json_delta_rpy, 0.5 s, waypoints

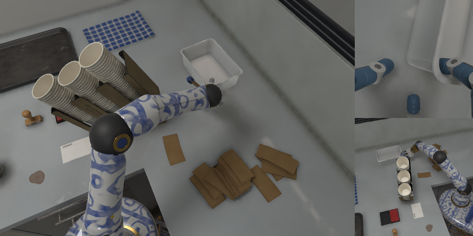R 695 -110 54, 61 11 -79, 53 -79 31, 56, tips 0 -36 146, 31 18 147, -31 17 147. Base. Camera 114 -208 831, 48 20 -86, 35 -94 -3

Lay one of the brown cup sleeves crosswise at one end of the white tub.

{"arm": {"position": {"x": -189.5, "y": -53.3, "z": 3.2}, "rotation": {"roll": -0.5, "pitch": 3.4, "yaw": -2.7}, "thumb": {"thumb_x": 0.0, "thumb_y": -0.2, "thumb_z": 0.0}, "index": {"index_x": -0.2, "index_y": 0.5, "index_z": -0.1}, "middle": {"middle_x": -0.3, "middle_y": 0.1, "middle_z": 0.1}}}
